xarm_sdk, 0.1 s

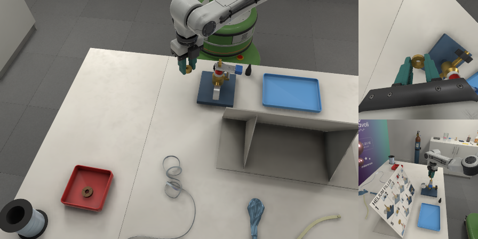R 806 -58 112, 0 0 -100, -72 69 0, 29. Base. Camera 1486 84 829, -54 -14 -83, -21 98 -3
arm.set_servo_cartesian([806.3, -57.8, 111.9, -179.9, 0.1, -134.0])
arm.set_gripper_position(261)
base.move(0.0, 0.0, 0.0)

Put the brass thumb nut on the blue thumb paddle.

arm.set_servo_cartesian([804.2, -39.2, 142.5, -179.9, 0.1, -124.5])
arm.set_gripper_position(0)
base.move(-0.1, 0.0, 0.0)
